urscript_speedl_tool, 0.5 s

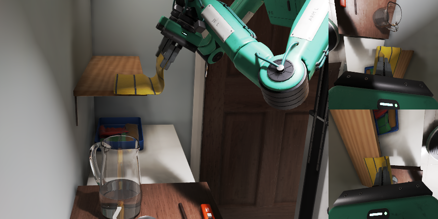R -11 189 1273, -46 88 -4, 88 47 9, 2. L 7 189 1063, -47 88 -5, -88 -47 -9, 2. Base. Camera 618, 1 30 96, 100 -2 0

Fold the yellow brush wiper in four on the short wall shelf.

speedl(in_tool([0.004, -0.040, 0.019, -0.18, -0.01, 0.01]), a=5) # right
rq_move(247) # right
speedl(in_tool([-0.003, 0.038, 0.018, 0.18, 0.00, -0.01]), a=5) # left
rq_move(247) # left
set_base([0.000, 0.000, 0.000])
